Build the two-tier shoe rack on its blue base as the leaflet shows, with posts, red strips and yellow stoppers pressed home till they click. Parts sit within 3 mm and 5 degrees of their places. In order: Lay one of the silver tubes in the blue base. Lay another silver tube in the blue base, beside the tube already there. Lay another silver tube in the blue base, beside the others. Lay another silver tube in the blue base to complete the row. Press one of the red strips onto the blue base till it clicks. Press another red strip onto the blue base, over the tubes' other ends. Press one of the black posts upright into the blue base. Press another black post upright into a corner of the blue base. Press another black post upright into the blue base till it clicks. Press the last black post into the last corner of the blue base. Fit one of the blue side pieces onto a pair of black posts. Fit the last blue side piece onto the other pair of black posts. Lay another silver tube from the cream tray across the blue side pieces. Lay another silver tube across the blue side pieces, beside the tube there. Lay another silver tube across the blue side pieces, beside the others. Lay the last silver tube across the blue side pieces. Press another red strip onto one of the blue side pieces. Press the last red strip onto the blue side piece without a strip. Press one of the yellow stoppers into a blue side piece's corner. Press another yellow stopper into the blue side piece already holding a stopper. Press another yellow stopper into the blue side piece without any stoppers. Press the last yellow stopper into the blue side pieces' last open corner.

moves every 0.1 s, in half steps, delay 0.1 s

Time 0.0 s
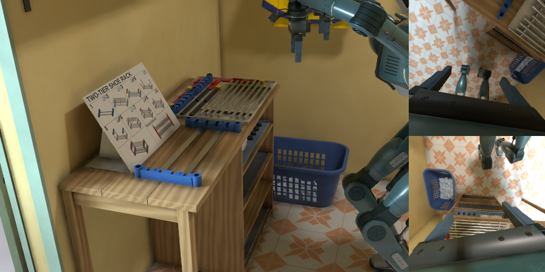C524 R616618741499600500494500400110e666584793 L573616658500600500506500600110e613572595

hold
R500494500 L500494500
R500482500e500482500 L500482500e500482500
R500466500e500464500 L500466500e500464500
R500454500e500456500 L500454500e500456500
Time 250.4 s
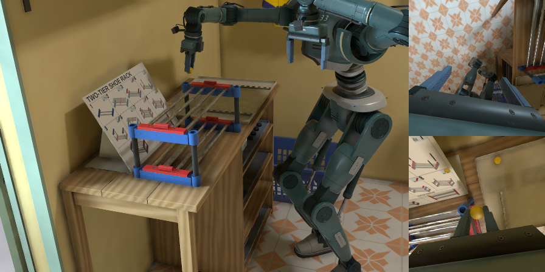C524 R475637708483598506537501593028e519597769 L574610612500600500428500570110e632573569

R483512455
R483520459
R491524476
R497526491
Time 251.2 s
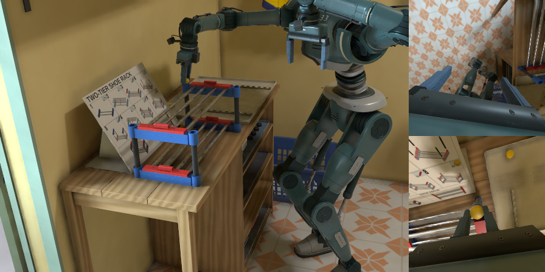C524 R472646699484598506537500593028e518600760 L574610612500600500428500570110e632573569

hold
R500500500
R500502500
R500512500
R500522500
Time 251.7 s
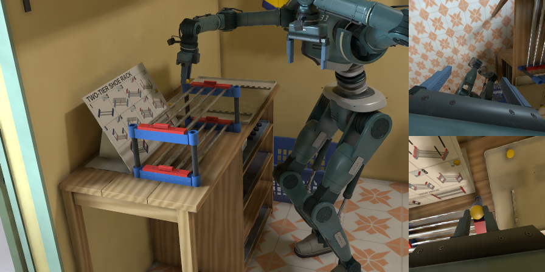C524 R472646699483598506537500593028e518600760 L574610612500600500428500570110e632573569

R500532500
R500540500
R502540501
R500540500
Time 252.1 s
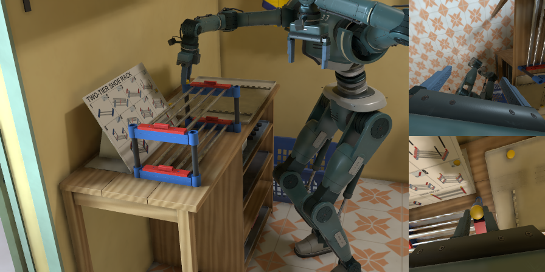C524 R472646699482598506537501593028e518601761 L574610612500600500428500570110e632573569

hold
hold
R500524500
R500510500
R500500500
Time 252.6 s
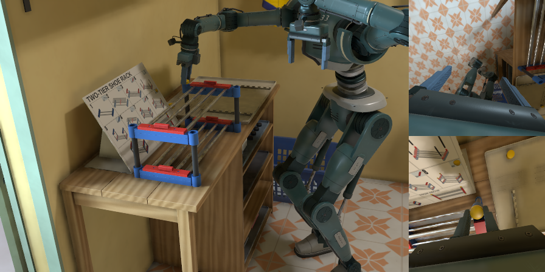C524 R472646699483598506537500593028e518601761 L574610612500600500428500570110e632573569

R500494500
R500492500
hold
hold
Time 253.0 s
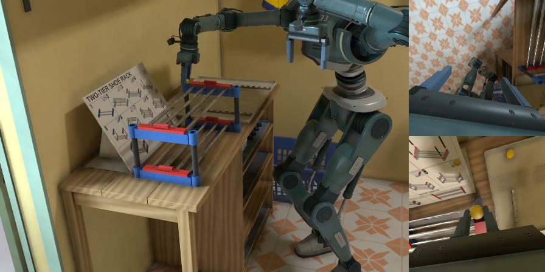C524 R472646699484598506537500593028e518600760 L574610612500600500428500570110e632573570

hold
R500504500
R500508500500500500510
R500506500500500500509
hold
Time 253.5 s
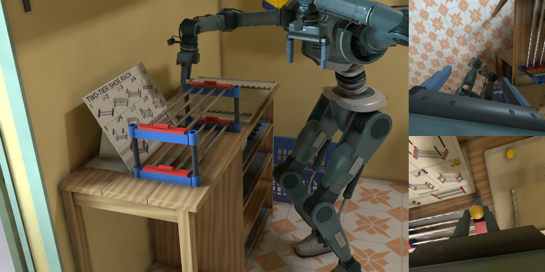C524 R472646699484598506537500593038e518601760 L574610612500600500428500570110e632573569

hold
R500498500
R500482500
R503462505e498476506
R509458530
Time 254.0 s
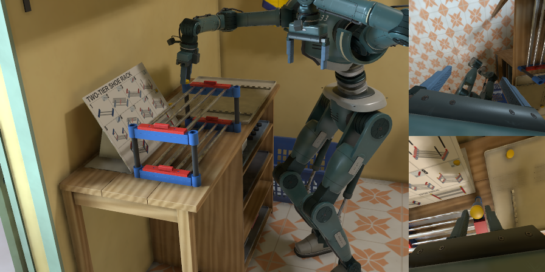C524 R472644699484598506537500593037e518598761 L574610612500600500428500570110e632573569

R519468558500502500500
R527492582498506499500
R529516595500510500500
R530532597501514498500
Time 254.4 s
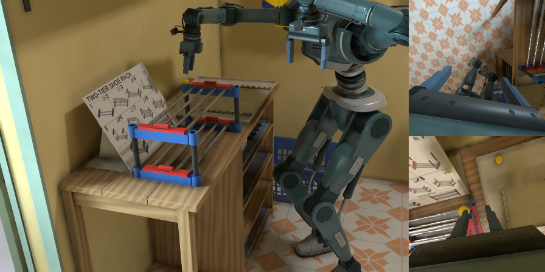C524 R476639713484598506540501592037e521598778 L574610612500600500428500570110e632573569

R531536596501514498500
R531540594500514500500
R531542596500514500500
R530544593500514500500e553504573
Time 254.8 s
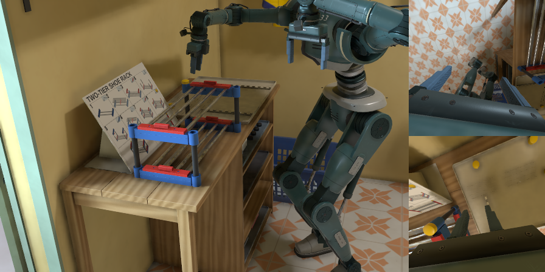C524 R483647735484598508549501587037e531602797 L574610612500600500428500570110e632573569

R530544593501514498500
R531542594501514498500
R531542594500514500500
R530544593502514501500
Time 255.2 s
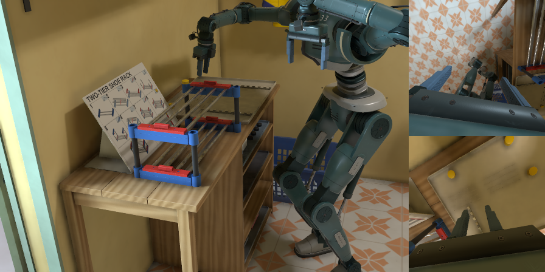C524 R490657756485598510558501581037e545603812 L574610612500600500428500570110e632573569

R530544593502514501500
R530542591500514500500
R530542593500516500500
R530542593500514500500
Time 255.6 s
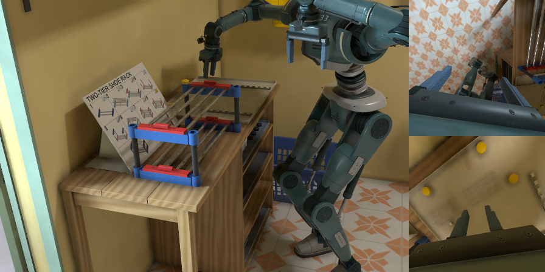C524 R497668779486598512568501573037e560601822 L574610612500600500428500570110e632573569

R530542591500514500500
R530542591500514500500
R528540586500514500500
R521530567500510500500
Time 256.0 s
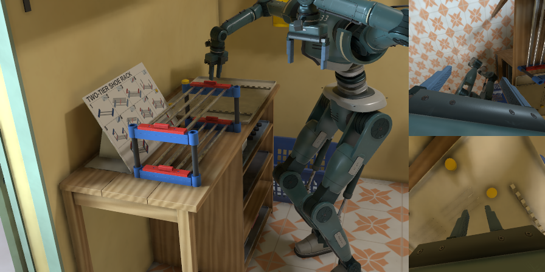C524 R503676797487598513575501567037e572597826 L574610612500600500428500570110e632573569

R515520545501506498500
R506510521
R502504507502502501500
hold
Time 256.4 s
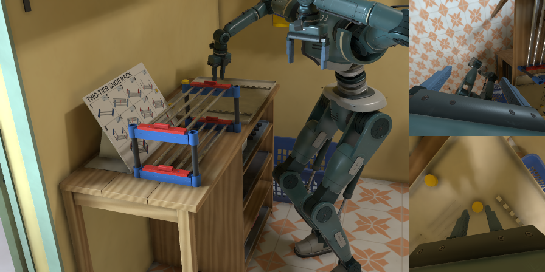C524 R505680805488598514577500563037e574596827 L574610612500600500428500570110e632573569

R500500500500500500500
hold
hold
R501514498
R501530498
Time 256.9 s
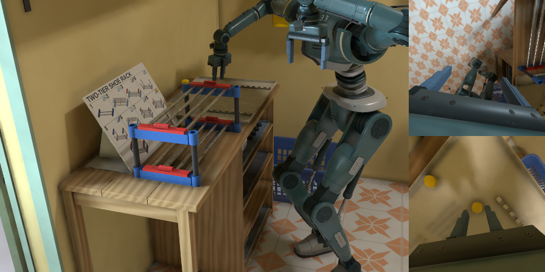C524 R505680806488598514578501563037e574596827 L574610612500600500428500570110e632573569

R500536500
R498532499
R500528500
R500522500
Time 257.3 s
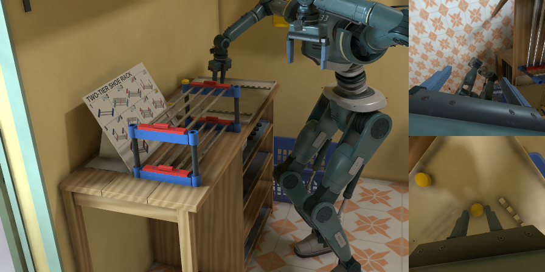C524 R505688805488598514578500563037e571598826 L574610612500600500428500570110e632573569

R500512500
hold
hold
R500500500500500500483
